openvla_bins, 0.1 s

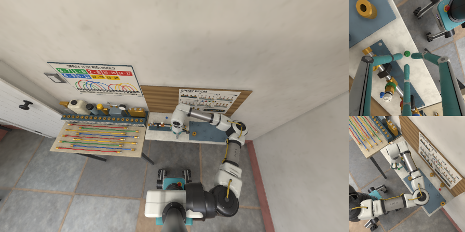R 24 152 979, 1 47 88, -89 41 -22, 26, tips 0 -19 200, 17 9 200, -17 10 200. Base. Camera 979, 0 -47 -88

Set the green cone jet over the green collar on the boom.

128 128 129 128 129 129 37 128 128 128 128 128 128 128 128 128 128 128 128
